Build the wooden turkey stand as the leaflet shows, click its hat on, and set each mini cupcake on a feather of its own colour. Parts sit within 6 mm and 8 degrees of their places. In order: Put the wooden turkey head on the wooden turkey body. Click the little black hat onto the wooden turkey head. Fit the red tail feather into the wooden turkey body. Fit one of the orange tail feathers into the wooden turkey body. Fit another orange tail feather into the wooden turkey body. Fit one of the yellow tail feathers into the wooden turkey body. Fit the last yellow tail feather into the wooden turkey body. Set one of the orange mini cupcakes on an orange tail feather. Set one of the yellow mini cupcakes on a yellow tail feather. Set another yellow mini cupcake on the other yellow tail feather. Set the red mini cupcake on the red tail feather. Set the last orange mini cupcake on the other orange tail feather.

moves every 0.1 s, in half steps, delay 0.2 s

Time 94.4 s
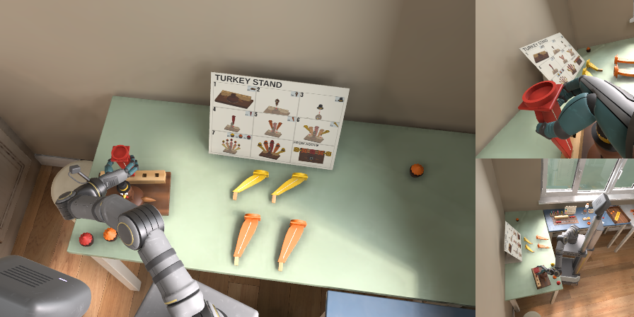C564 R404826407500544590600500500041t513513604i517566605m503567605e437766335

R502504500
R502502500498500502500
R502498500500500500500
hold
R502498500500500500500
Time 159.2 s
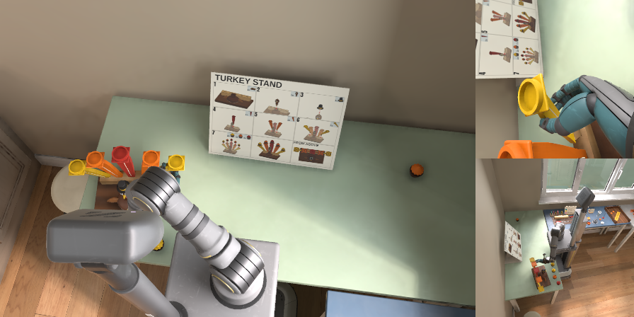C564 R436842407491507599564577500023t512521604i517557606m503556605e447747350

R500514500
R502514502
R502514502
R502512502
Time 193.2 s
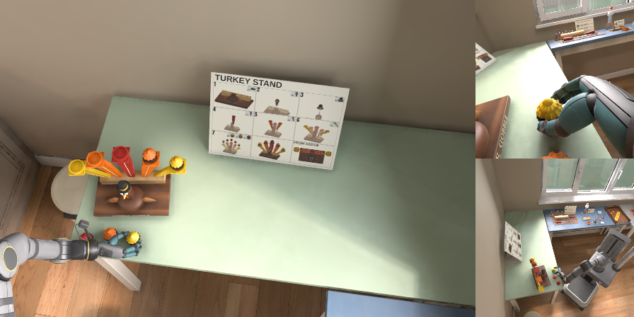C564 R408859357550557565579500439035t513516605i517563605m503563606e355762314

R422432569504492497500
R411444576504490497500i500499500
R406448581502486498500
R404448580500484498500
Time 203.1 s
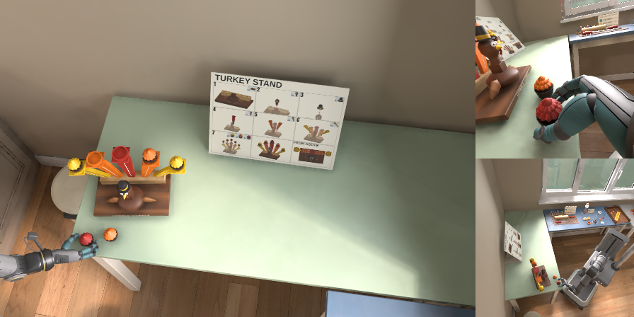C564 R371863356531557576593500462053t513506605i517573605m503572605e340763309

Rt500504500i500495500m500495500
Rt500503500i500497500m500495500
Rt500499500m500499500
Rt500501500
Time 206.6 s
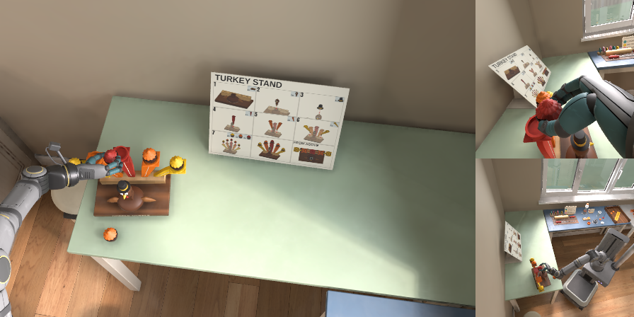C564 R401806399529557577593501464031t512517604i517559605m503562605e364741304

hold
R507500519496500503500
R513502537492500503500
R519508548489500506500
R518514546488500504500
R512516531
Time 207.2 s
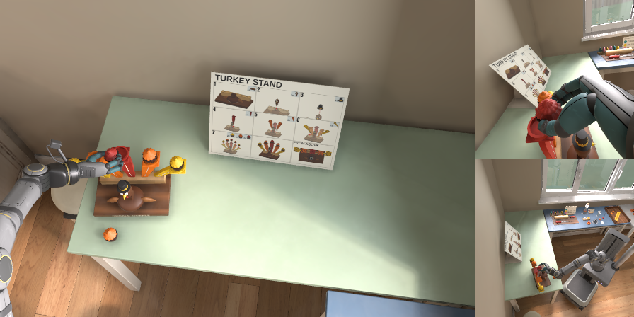C564 R402806404528560575593501464031t512517604i517559605m503562605e366744307

R506514515
R503512506
R500512502
R500512500
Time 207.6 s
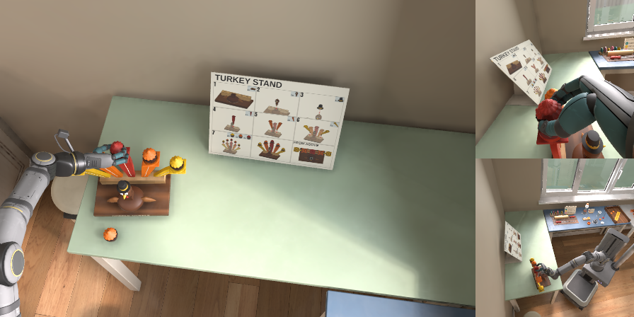C564 R404809407527563572593500464031t512517604i517559605m503562605e367749310

R500512500
R500510500
R500508500
R500506500
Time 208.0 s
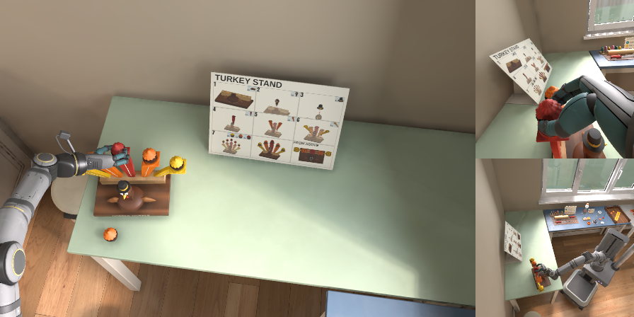C564 R404811408527563573593500464031t512517604i517559605m503562605e367750311

hold
R500502500t500498500i500502500m500502500
Rt500493500i500508500m500507500
R500500500t500490500i500512500m500510500
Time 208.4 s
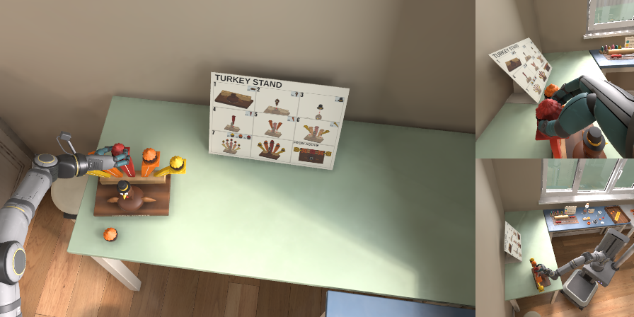C564 R404812408527563573593501464031t512517604i517559605m503562605e367750311

Rt501491500i500511500m500510500
Rm500506500
hold
Rt500499500
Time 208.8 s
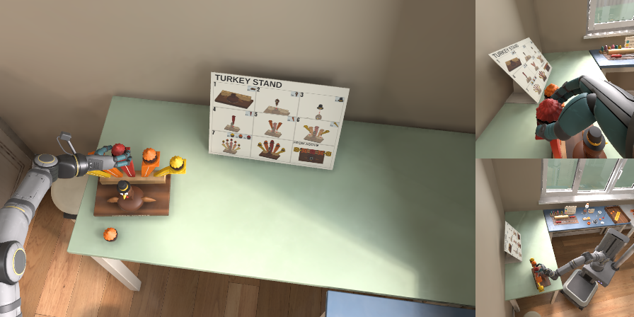C564 R404812408527563573593501464051t512508604i518571605m503572605e367750311

hold
hold
R494484483
R487468463
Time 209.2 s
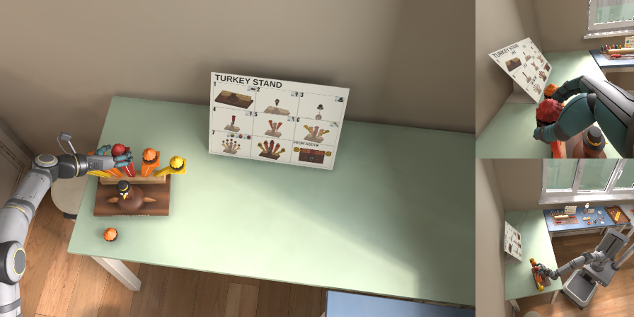C564 R404812408527563573593500464054t513506604i518573605m503573605e367750311

R478450438
R469450421498502502500t500498500i500502500m500502500
R464490414497508504500
R464540414495512507500
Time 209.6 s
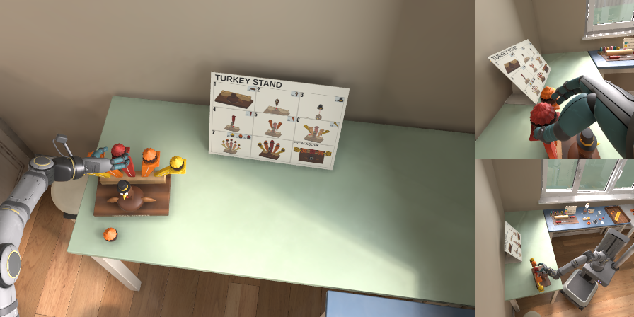C564 R402807401527563573594500465054t513506604i518573605m503573605e366741305

R465580416493516507500
R467596418491516507500
R468600415491516505500
R468600413492516503500
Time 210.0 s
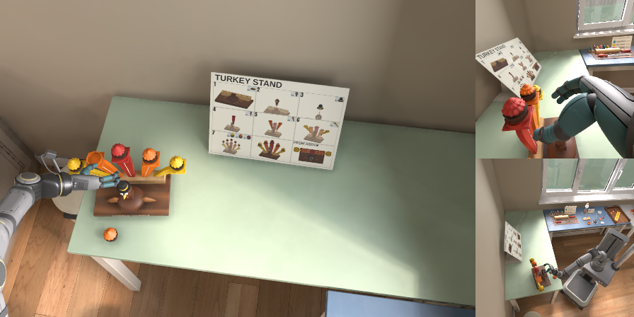C564 R396813387530566569591503459058t513504604i518574605m503575605e363738301

R466598412494514501500
R464594410494514499500
R459588407496514499500
R459584403498516498500
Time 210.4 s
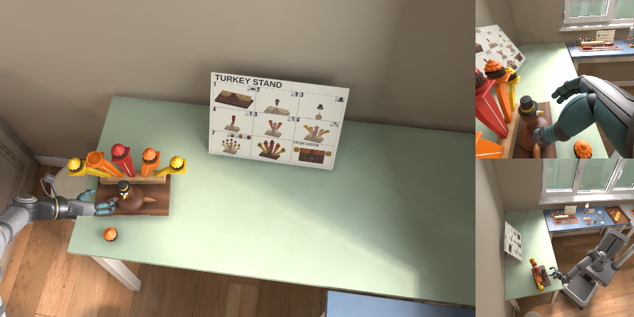C564 R391829373534569564587502451058t513504604i518575605m503575605e359741303

R458580401500518498500
R463578406499516496500
R482578438500514498500
R501574474500510498500
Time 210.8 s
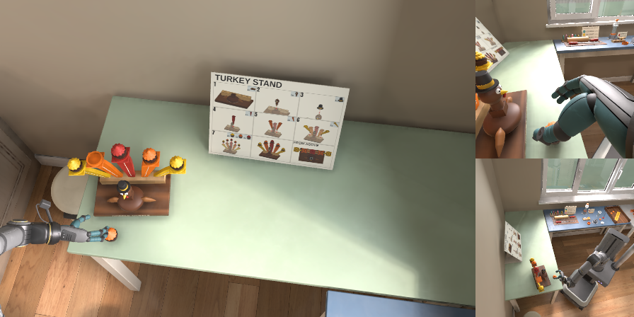C564 R383844356541569560582501443058t513504604i518575605m503575605e353746306

R510554499
hold
hold
hold
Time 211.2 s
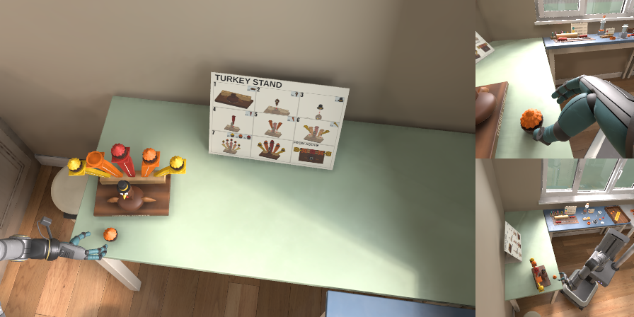C564 R384854352544568558580500439058t513504604i518575605m503575605e351753309

hold
hold
R513518518
R525536535t500502500i500498500m500497500
R534548544m500499500
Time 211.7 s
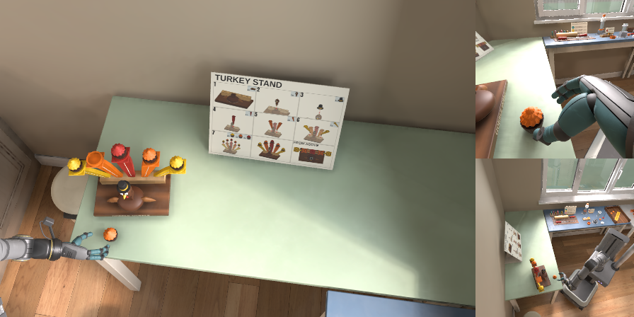C564 R384855353544568558580500439058t513504604i518575605m503575605e351754310

R532548542i500498500m500498500
R524532527t500502500
R512518515t500501500
hold
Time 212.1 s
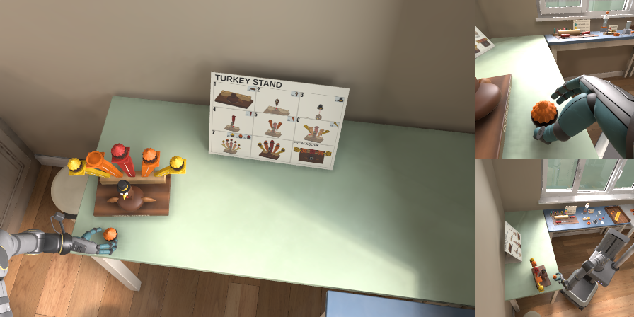C564 R389863359544568558579500439054t513506604i518573605m503573605e353762314

Rt500503500i500497500m500497500
Rt500506500i500495500m500495500
Ri500495500m500495500
Rt500505500i500495500m500495500
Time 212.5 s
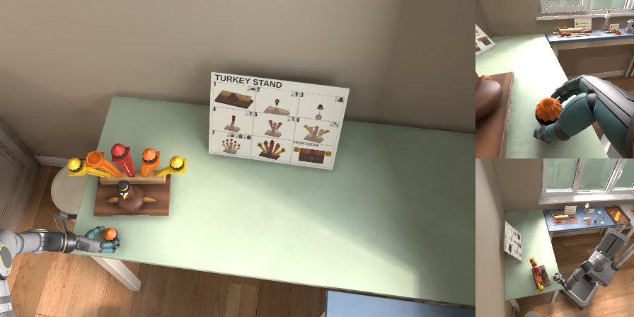C564 R390863360544568558580500439047t513510604i518569605m503570605e353763314

Rt500504500i500495500m500495500
Rt500501500i500499500m500499500
Rt500501500i500499500
Rt500501500m500500499
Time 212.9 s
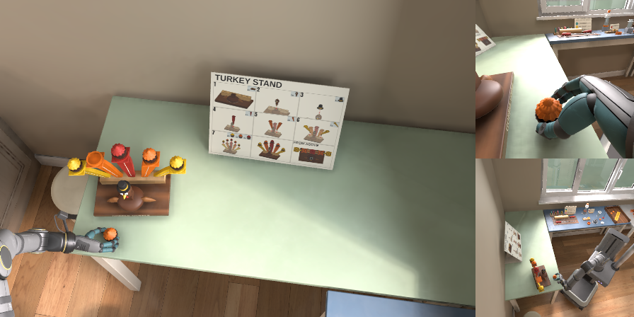C564 R390863360544568558580500439040t513513604i518566605m503566606e353763314

Rm500499500
hold
hold
Ri500499500
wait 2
Rt500501500m500499500
R500498502
R501478504
R499450506500498500500i500499500
R497420523498492502500t500501500
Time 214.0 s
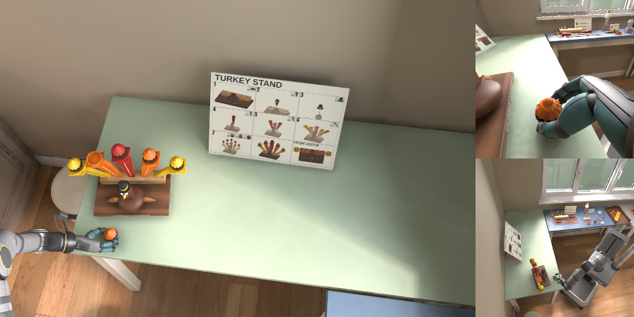C564 R390862360544568558580500439038t513514604i517565605m503565606e353762314

R494404545498486502500
R489398570496476503500
R483402587496468503500
R478404592496460503500
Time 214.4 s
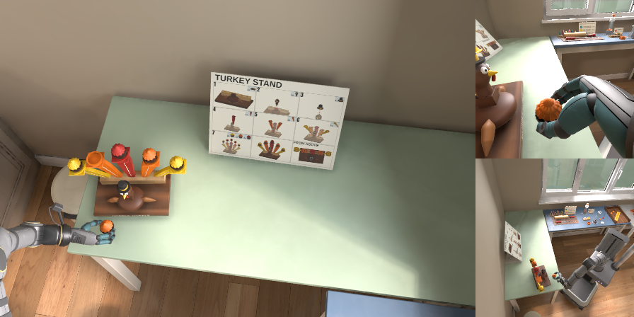C564 R389849366539569560583500445038t513514604i517564605m503565606e355752310

R476402592498456502500
R477396586500456500500
R481390581502458500500
R485384571504460499500
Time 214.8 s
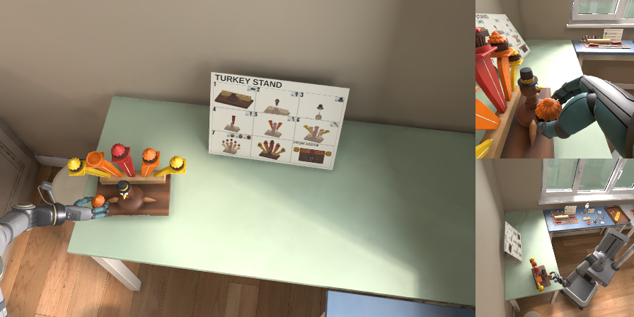C564 R384833381524571566594501465038t513514604i517564605m503565606e358744306

R490380562506464499500
R494406561506472497500
R497446565506480497500
R500482557504488497500t500501500
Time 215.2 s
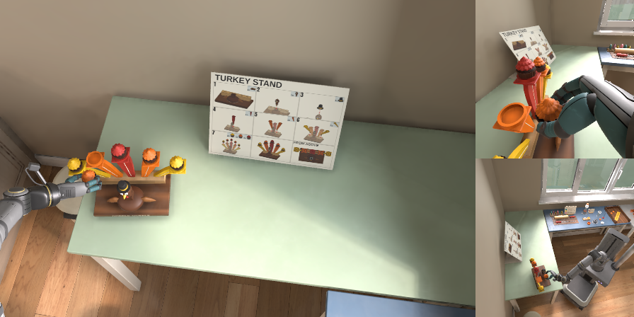C564 R382814393509569572599501487038t513514604i517564605m503565606e361736300

hold
hold
Ri500499500m500499500
hold
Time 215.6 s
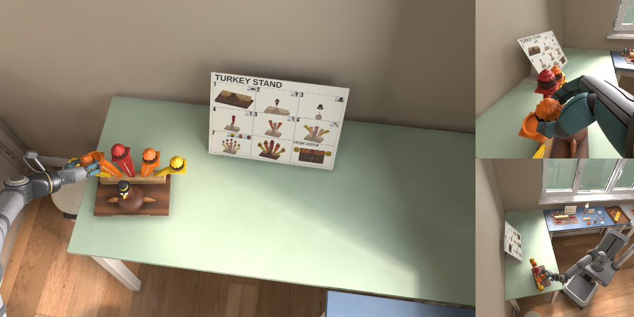C564 R382812399507568573600500490038t513514604i517564605m503565606e362738302

hold
R503504520500500502500t500502500
R505510538
R506518548500502502500
R506522544i500499500m500499500
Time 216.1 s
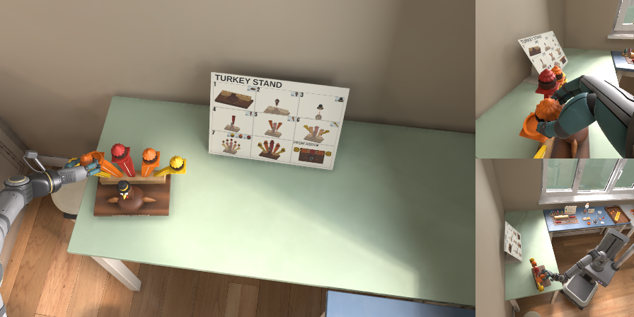C564 R382813400507568573600500490037t513515605i517564605m503564606e362740303

R504520530
R502518516
R501514506
R502512502
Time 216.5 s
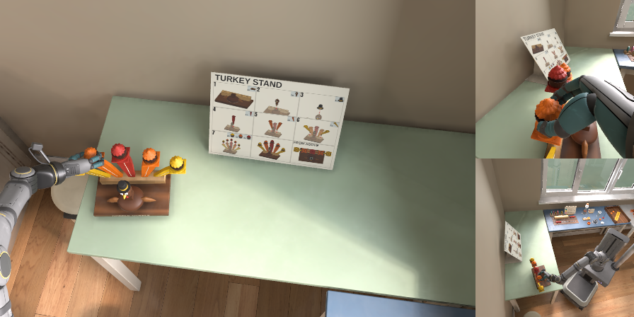C564 R383816407507568573599501489036t513515605i517563605m503564606e363745308

R502512500
R504512499
R506510499
R506508499
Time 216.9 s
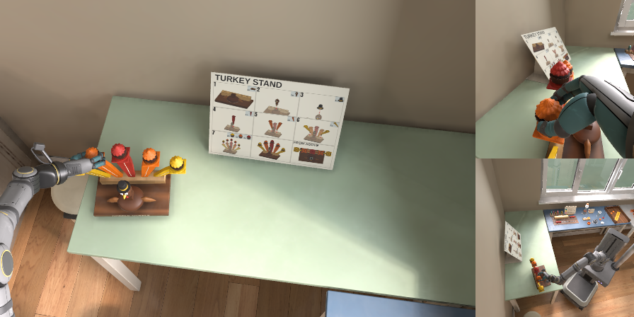C564 R383818407507568573599501490036t513515605i517563605m503564606e362747308

R506506499
hold
R502502500t500499500i500502500m500502500
Rt500494500i500506500m500506500
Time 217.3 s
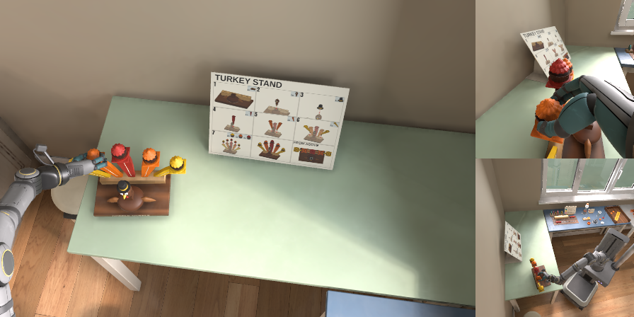C564 R384820407507568573599501490036t513515605i517563605m503563606e363747309

Rt500491500i500509500m500509500
hold
hold
hold
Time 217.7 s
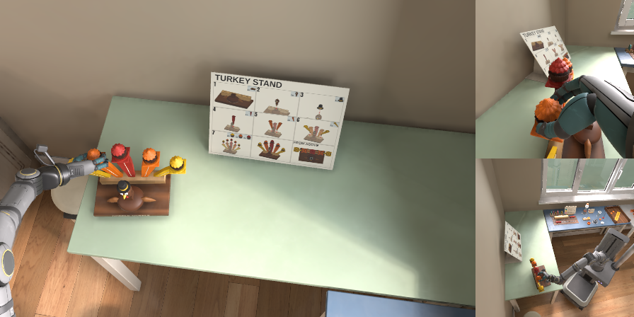C564 R384820407507568573599501490048t513509605i517570605m503570606e363747309

hold
hold
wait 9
R498484484
R495466466
